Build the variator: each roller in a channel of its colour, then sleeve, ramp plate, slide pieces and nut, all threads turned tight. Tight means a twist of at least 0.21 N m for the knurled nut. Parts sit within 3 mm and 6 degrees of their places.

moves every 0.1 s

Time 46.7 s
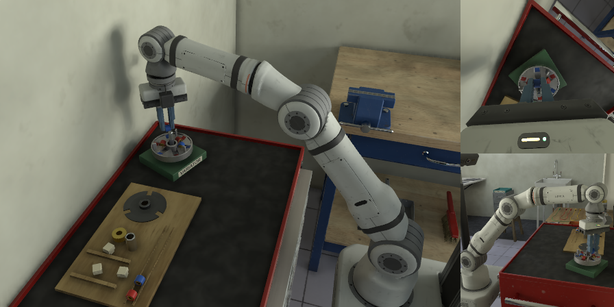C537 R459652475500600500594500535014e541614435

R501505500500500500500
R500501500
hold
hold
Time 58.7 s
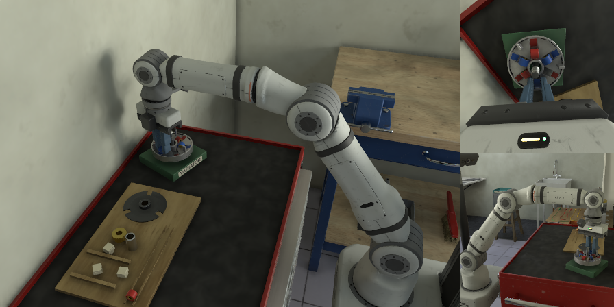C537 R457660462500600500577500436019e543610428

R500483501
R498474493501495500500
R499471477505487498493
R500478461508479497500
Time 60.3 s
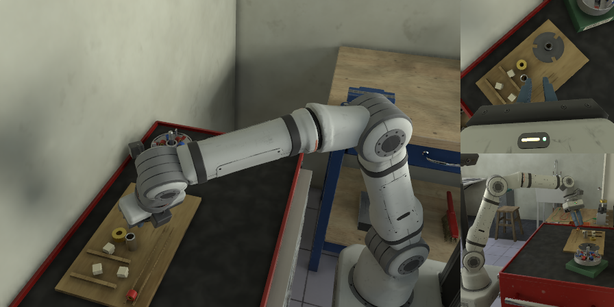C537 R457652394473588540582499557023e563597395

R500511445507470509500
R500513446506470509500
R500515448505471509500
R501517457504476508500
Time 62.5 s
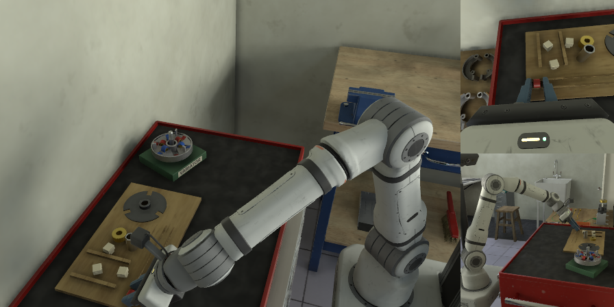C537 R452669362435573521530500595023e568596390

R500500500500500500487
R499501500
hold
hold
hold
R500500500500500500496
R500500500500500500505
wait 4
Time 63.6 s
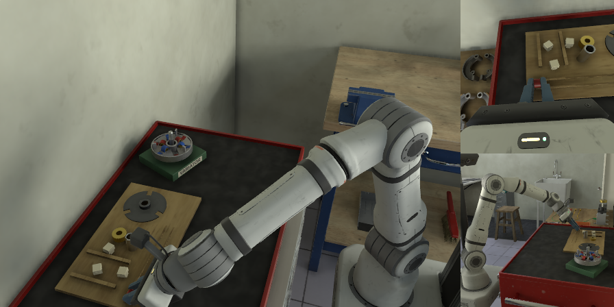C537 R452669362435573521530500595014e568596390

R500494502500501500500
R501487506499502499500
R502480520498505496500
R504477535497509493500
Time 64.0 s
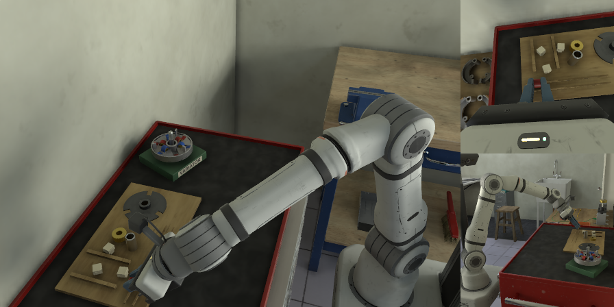C537 R452663368439576522535500594014e569595391

R505479545496512491500
R507483549496513490500
R506485551496514490500
R506487552495514490500
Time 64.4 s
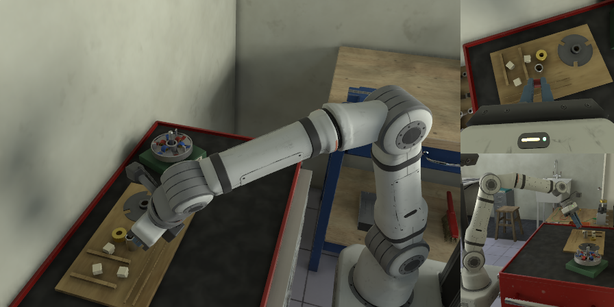C537 R455657386453584527550500587014e570594397

R506489551494514490500
R507490552494514491500
R507491552494514491500
R506492552493513492500
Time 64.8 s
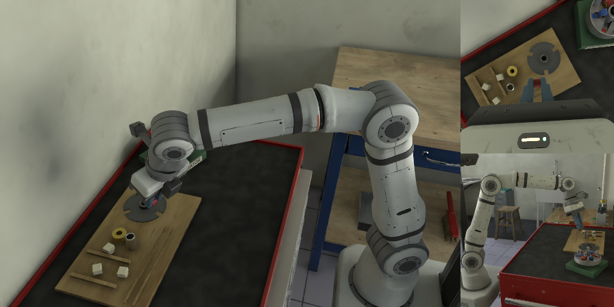C537 R458653408471592526566500575014e567595402

R506494551493513492500
R506494551492514492500
R506495551492514493500
R506497551492514493500
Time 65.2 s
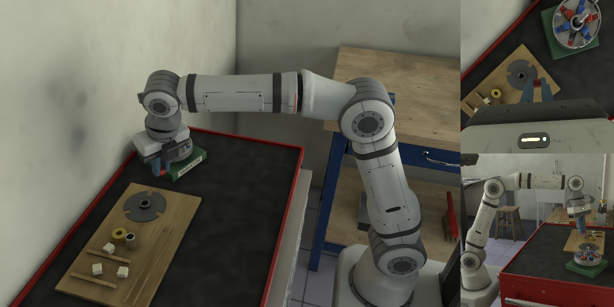C537 R460650429485597518580501560014e561597409

R507498551491513494500
R506499550491513494500
R506502548491513495500
R506505544492512496500
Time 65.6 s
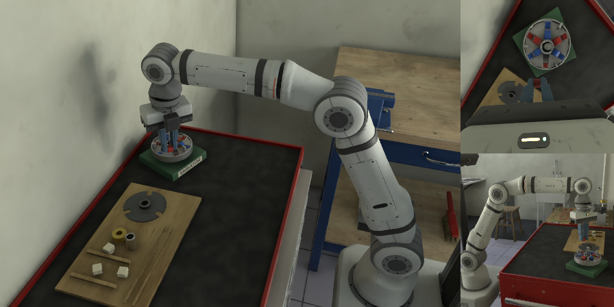C537 R464650453497600505591501542014e554601419

R505509534494509497500
R503511522496506498500
R501508510
R501504504
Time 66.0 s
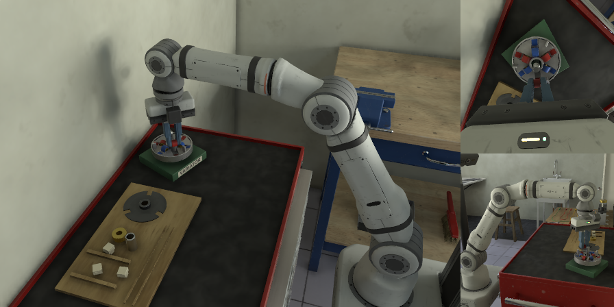C537 R465654461500600500594500535014e550604426

R500501500
hold
hold
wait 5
R501504500
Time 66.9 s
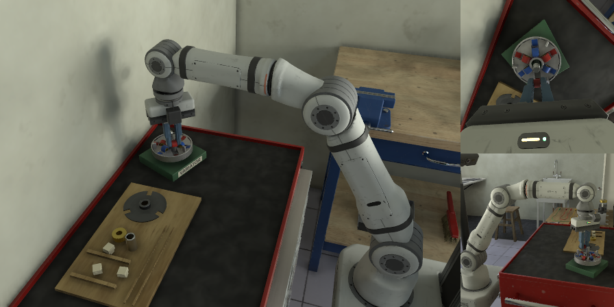C537 R465654461500600500594500535014e550604426

R501508500500501500500
R500509500
R500509500
R500509500
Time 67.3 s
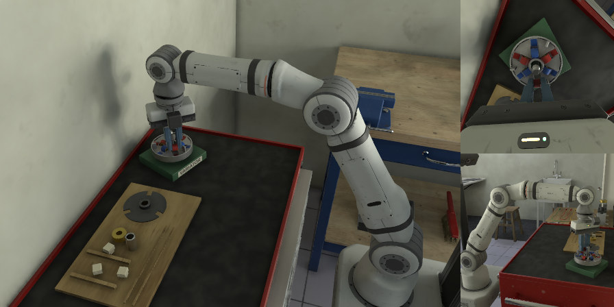C537 R465658461500600500594500534014e551604426

R500508500
R500505500
hold
hold
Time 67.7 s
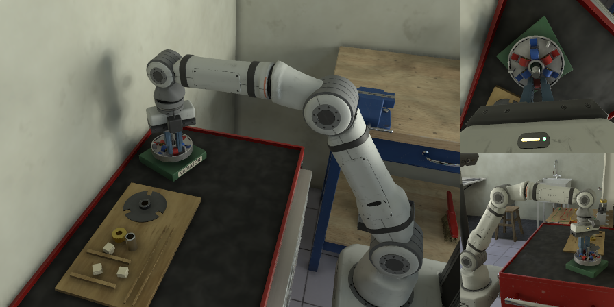C537 R465660461500600500594500534014e551604426

R500500500500500500510
hold
R500498500
R503489501
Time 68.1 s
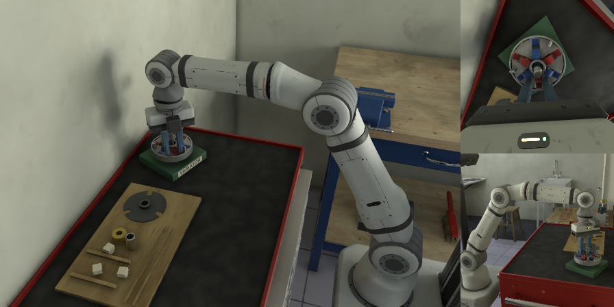C537 R464660461500600500594500534023e551604426

R503478498501499500500
R500473484505492502492
R496476467509485504500
R492485453512480506500
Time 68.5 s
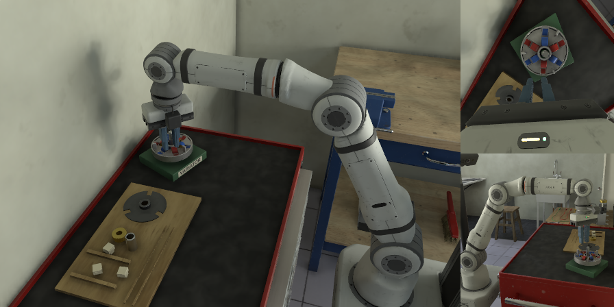C537 R464651454496600506590501544017e553602421

R491493449513477508517
R491497447513476510500
R491498446512475511500
R490500445511475512500
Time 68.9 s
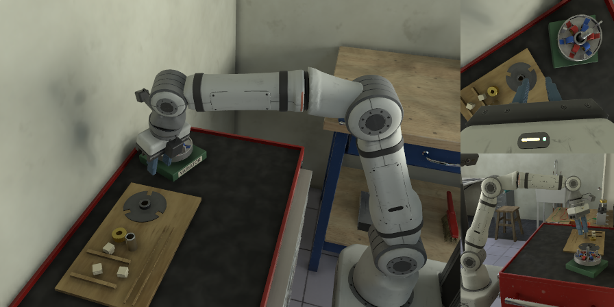C537 R459649429475594522566500575034e564596409

R490502445510475513500
R490504444508475515500
R490506444507475516500
R491508445505475516500
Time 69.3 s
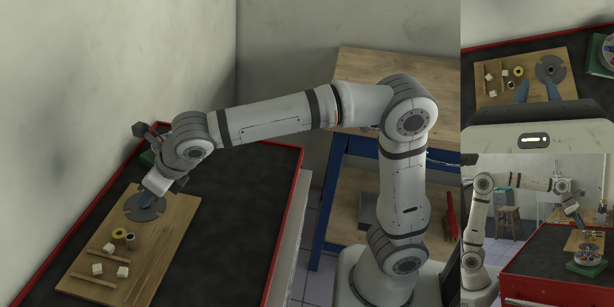C537 R455651408451585521539500592034e575592404

R491511449504477514500
R493513461502482511500
R495513474501488508500
R497509487500494505500
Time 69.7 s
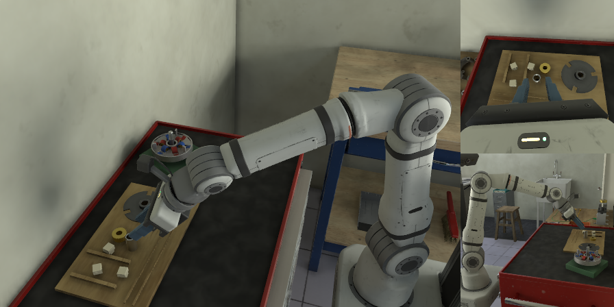C537 R452656391433574509512499599034e580591402

R499505496
hold
hold
hold
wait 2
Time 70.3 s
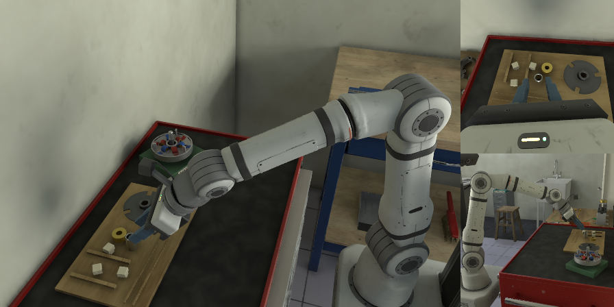C537 R452657390432573508512500599034e580591402

R500500500
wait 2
R497503501
R495506502
R492508503
R492508503
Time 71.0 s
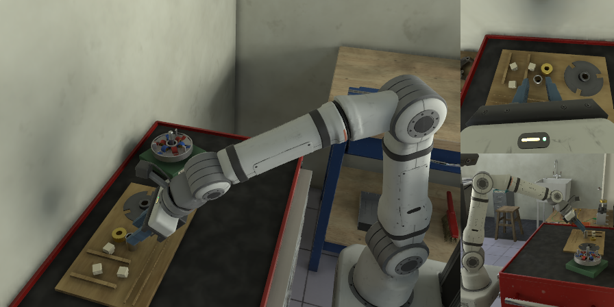C537 R450659391432573508512500599034e577592402

R492508502
R493508501
R496505500
hold
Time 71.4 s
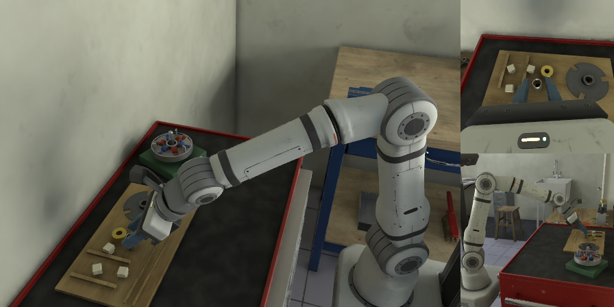C537 R447662392432573508512500599034e574593401

R500499500
R500500500500500500478
hold
R500500500
